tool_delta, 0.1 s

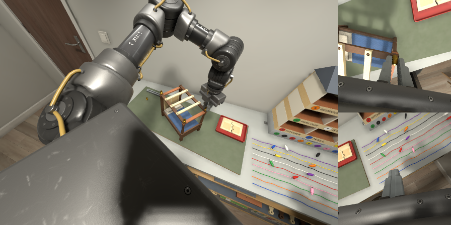R 538 438 -1, 37 82 44, 76 1 -65, 0. L 194 483 396, 0 100 1, 52 0 -85, 13. Base. Head 46 53. Camera 1532, 0 80 60, 100 0 0

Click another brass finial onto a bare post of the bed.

R501500500500500500501 L499500495500499500487 B500500500
